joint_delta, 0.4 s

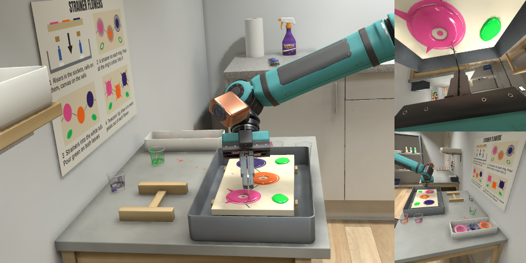R joints 13 -7 119 46 84 -115, 545 53 118, 0 73 -68, -100 0 0, 2. Camera 543 1062 550, 10 -95 -29, -99 -8 -8

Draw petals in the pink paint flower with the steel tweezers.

R474473525510483518502
